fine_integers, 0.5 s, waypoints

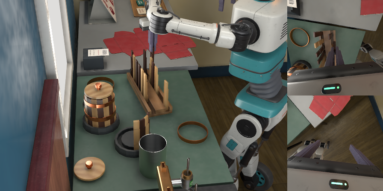R 381 -318 321, 0 0 -100, 0 -100 0, 128. L 525 168 205, 1 0 -100, -47 -88 -1, 7. Base. Camera -516 1555 1130, 51 -64 -57, -78 -62 0
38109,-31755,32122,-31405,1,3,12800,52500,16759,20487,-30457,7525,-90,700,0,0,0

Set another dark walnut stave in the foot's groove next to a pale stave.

38083,-31769,32098,-31409,1,0,12800,46060,18227,22100,-31384,727,-87,0,-8,-1,0
